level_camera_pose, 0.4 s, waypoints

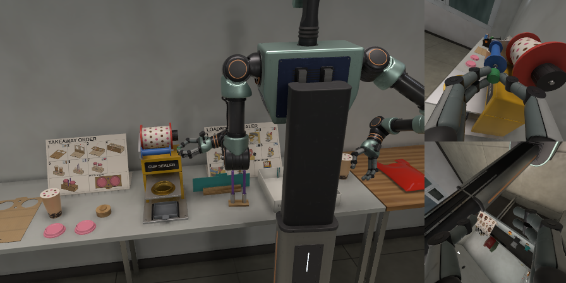R 587 729 1251, -53 59 -61, 75 66 -2, 63, tips 0 -41 145, 12 39 147, -12 40 147. L -169 699 1448, -98 17 -7, -13 -35 93, 13, tips 0 14 145, 12 -15 146, -12 -16 146. Base. Camera 1760, -1 42 91, 100 3 0
R647682563447559439575566498063t500500500i500500500m500500500 L458675612402517493487465593013t500500500i500500500m500500500 B500500500

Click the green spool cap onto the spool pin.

Ri500501500m500501500 L455674612402517491485465593000t500475487i500523489m500523490
